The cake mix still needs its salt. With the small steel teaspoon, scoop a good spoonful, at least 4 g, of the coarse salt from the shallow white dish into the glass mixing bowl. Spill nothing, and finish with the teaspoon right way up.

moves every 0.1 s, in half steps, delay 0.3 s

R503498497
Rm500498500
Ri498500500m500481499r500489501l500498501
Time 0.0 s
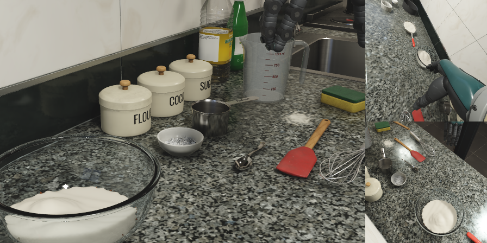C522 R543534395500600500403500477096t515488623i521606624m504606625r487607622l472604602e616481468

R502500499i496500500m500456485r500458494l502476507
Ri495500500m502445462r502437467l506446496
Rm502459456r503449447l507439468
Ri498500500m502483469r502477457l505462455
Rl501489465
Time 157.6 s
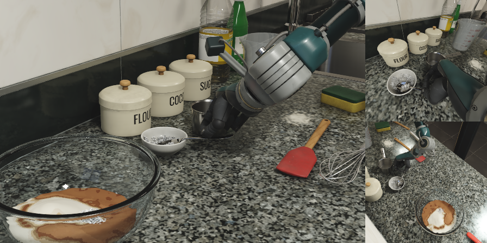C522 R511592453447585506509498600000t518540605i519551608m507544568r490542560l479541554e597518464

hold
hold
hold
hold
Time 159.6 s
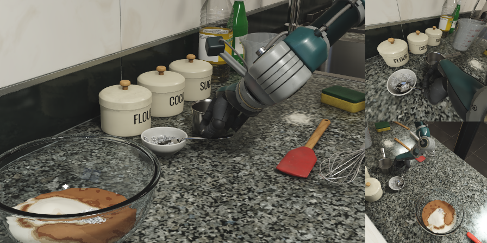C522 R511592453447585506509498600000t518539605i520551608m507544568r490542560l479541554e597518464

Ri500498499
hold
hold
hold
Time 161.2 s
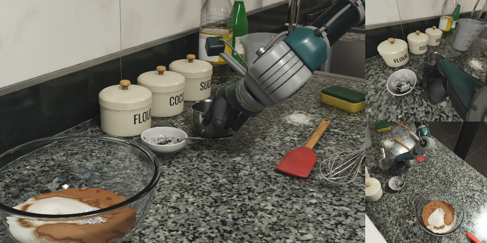C522 R511592453447585506509498600000t518539606i519551608m507544568r490542560l479541554e597518464

hold
hold
hold
Ri500498498
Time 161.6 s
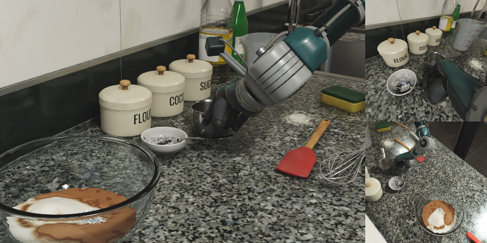C522 R511592453447585506509498600000t518539606i520551608m507544568r490542560l479541554e597518464

hold
Ri500497498
Ri500498499
hold
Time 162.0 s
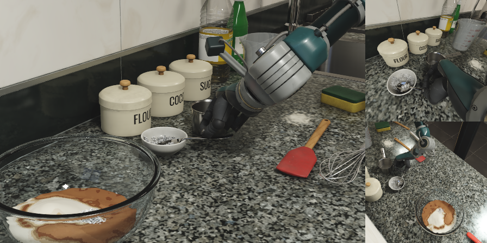C522 R511592453447585506509498600000t518539606i520551608m507544568r490542560l479541554e597518464

hold
hold
R504490499500500496500
R504482499501498491500t500499500i500501499m500500501r500499502l500500501
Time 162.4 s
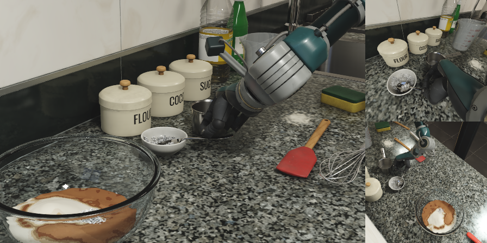C522 R511592453447585506509498600000t518539606i519551608m507544568r490542560l479541554e597518464

R501476497501498485500t500495501i499506500m500500502r500500502l501499503e492486496
R502476495503500480500t500493502i499510500r500501503
R501480491504500475500t500494501i499509500m499500502r500501503l500498503
R500488489503498469500m499500502r500500502l500500502
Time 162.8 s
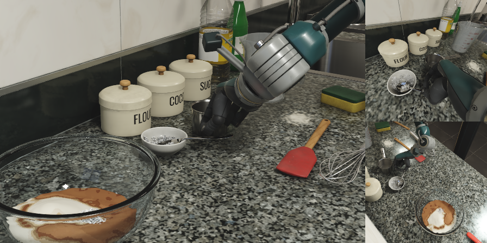C522 R511590453451587506508498600000t518539606i519552608m507544569r490541561l479540555e597517464

R500492487503498467500m500500502l500500502
R499494485503498469500m500500502r500499501
R501494485505498468500m500500502
R501494487505498468500m500500502r500499501
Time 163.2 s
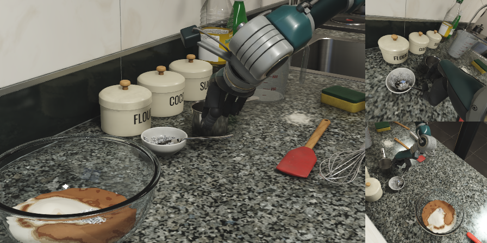C522 R511587451470595508507494600005t518533607i518562608m506544571r490542564l479539559e593515462

R500494487503498469500r500499501
R500496487503498467500e462496461
R500500489503498467500e460496457
R500502494503500469500
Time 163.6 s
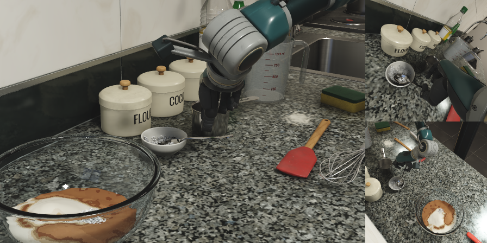C522 R512586449494599510503490599006t518532607i518562608m506544574r490541565l479539559e586514455

R499504498504500475500
R499504498503498484500
R501502497501498491500
R504500499501500497500
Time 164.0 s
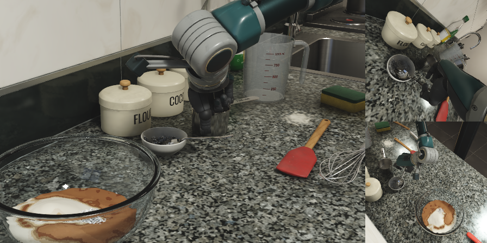C522 R512586447518598511500488599006t518532607i518562608m506544574r490540566l479539559e578514447

hold
hold
hold
hold
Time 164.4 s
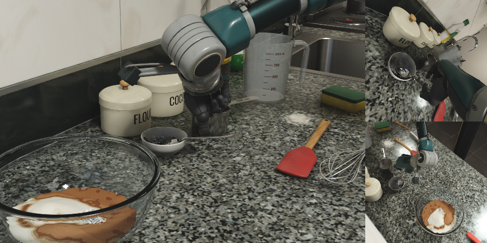C522 R512587447523596512498488599006t518532607i518562608m506544574r490540566l479539559e575515443

hold
hold
hold
R506502498
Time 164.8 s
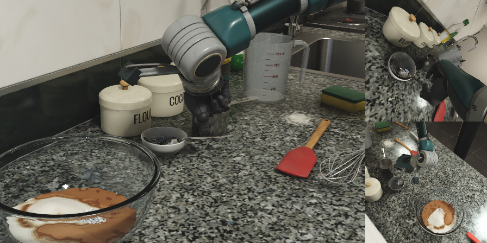C522 R512587447523596512498488599006t518532607i518562608m506544574r490540566l479539559e575515443

R507508497
R508516499498500501500
R508518499
R509516501497500499500
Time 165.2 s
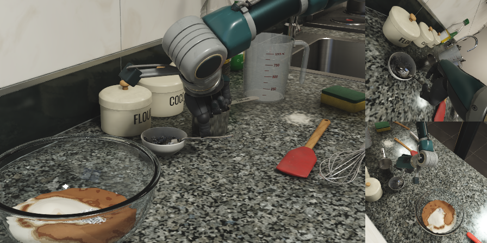C522 R513588447523596512498488599006t518532607i518562608m506544574r490540566l479539559e575515444

R506512500
R506508500
R504506499
R504502499
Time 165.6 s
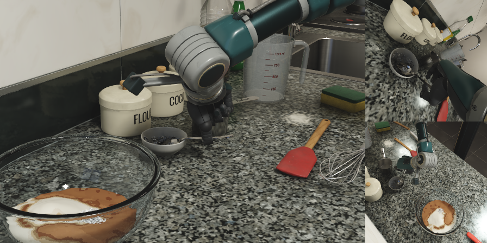C522 R514592447524597511498489599006t518532607i518562608m506544574r490540566l479539559e576516444

hold
hold
hold
hold
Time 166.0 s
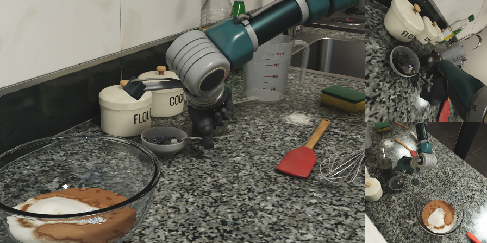C522 R514593447524597511498489599006t518532607i518562608m506544574r490540566l479539559e576517444

hold
hold
R503498501503500501500t500502500i500498500
R503498501504500500500t500505499i500495500
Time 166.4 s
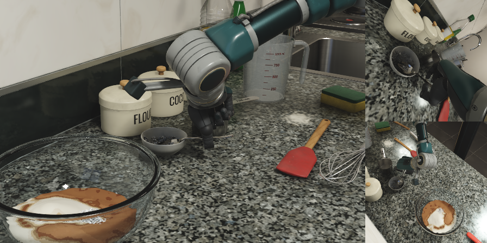C522 R514593447524597511498489599006t518532607i518562608m506544574r490540566l479539559e576517444

hold
Rt500503500i501495500
Ri501495500
Rt500501500i501495500
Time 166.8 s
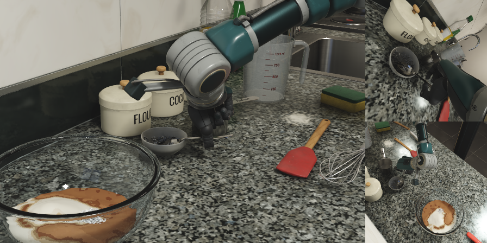C522 R514593448524596513498487599001t518535606i518559608m506544574r490540566l479539559e576517444

Rt500502500i500495500
Rt500500498i500498498
Rt500503497i500497497m500500497r500501498l500500498
Rt500505496i501496496r500500497
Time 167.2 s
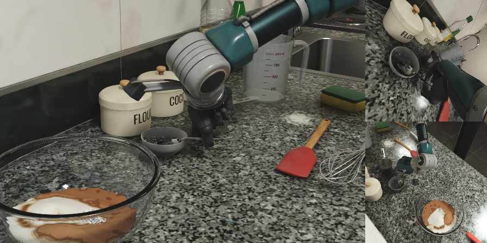C522 R514593448524596513498487599000t518536607i519555609m506544574r490540566l479539559e576517444

Rm500500497r500500497l501500497
Ri501495497m500500497r500500497
Rm500500497r500500497l501501498
Rm500500497r500500497l500500498
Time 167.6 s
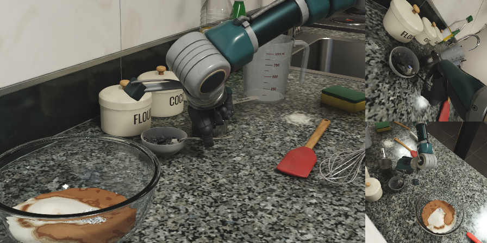C522 R514593448524596513498487599000t518536606i519554608m506544571r490540564l479539558e576517444

Rt501504498i501496498
Rt500501499i500499499m500500501r500500501l500499500
Rt500499500i500501500l500500502
Rt500498500i500502500
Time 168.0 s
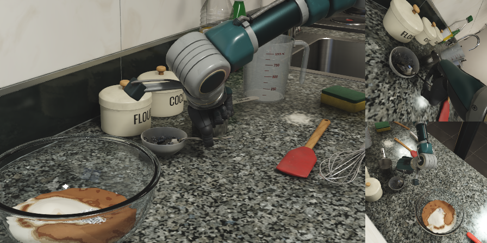C522 R514593448524596513498487599000t518536606i519554608m507544568r490540560l479540555e576517444

Rt500497500i500503500
Rt500497500i499506500m500500502r500500502l500500501
Rt500499500m500499503l500500502
Rm500499503r500500502
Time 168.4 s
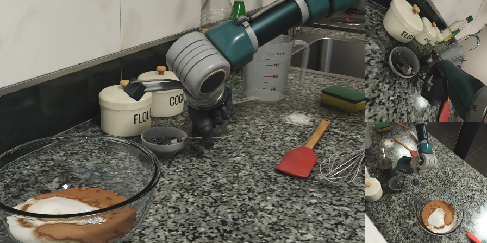C522 R514593447524596513498487599000t518535606i519556608m507544569r490540562l479539556e576517444

Rm500500502r500500502l500500502
Rm500500502r500500502
hold
R504500499t500500501
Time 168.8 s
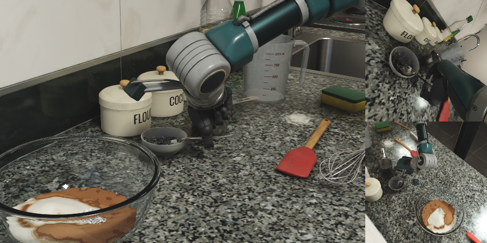C522 R514593447524596513498487599004t518533606i518561608m507543572r490540564l478539558e576517444

R504502499
R504502499
hold
hold
Rt500502500i500497500
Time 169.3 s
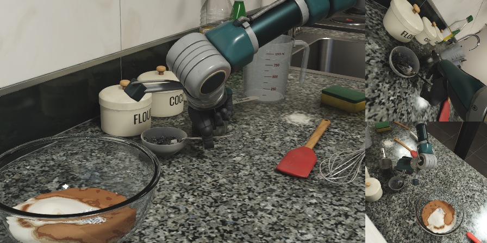C522 R514593448524596513498487599004t518533606i518561608m507543574r490540566l478539559e576517444

Rt500505500i501495500
hold
Ri501495500
Rt500497500i500499500
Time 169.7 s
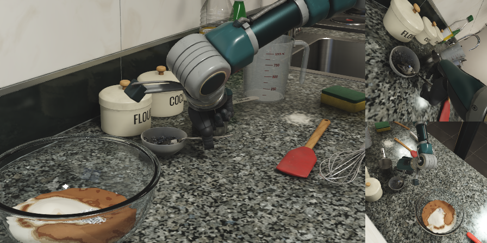C522 R514594448523596513498487599003t518533607i518561608m507543574r490540566l478539559e576518444

Rt500499498i500498498
Rt500502497i500496497m500500497r500500497l501500497
Ri501496497
Rt501505498i501495498m500500497r500500497
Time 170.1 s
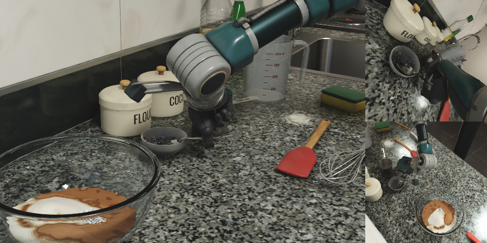C522 R514594448524596513498487599000t518536607i519556609m507543574r490540566l478539559e576518444

Rm500500497r500500497l501501498
Rm500500497l501501498
Rm500500497r500500497l500500498
Rm500500497r500500497l500500498
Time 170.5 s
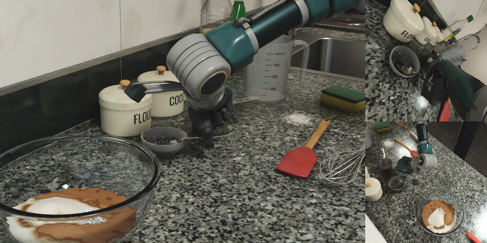C522 R514594448524596513498487599000t518536605i519554606m507543571r490540563l479539557e576518444

Rm500500497l500500498
hold
Rm500501497r499501498l500501498
hold
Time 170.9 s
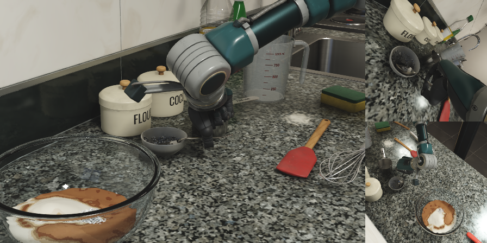C522 R514594448524596513498487599000t518537605i519554607m507543567r491540559l479540554e576518444

hold
R504494499500498504500m500501499r500502499l500501499
R504492499500498511500
R504488499497500516500
R506486498497500520500
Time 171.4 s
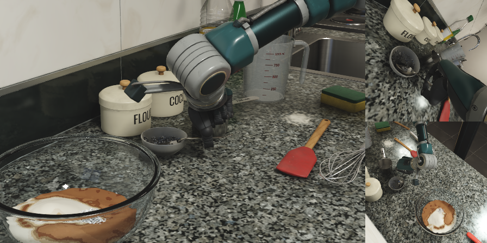C522 R514594448524596513498487599000t518537605i519554607m507544563r490541557l478541551e576518444

R506488498496498525500
R504490500496498525500t499502500i500497499
R503492501496498525500m500500502r500500501l501499501
R503492501496498525500e522494524
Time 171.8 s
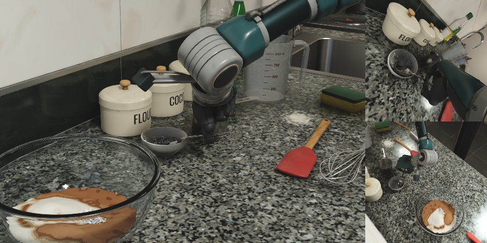C522 R514592447513599511499489599000t518537605i519554607m507545563r490542556l478542551e579516449

R503492501496498525500t501503499i501496498m500499503r500500502l500499502
R503492501496498525500
R503492501498498522500
R503494501498498522500
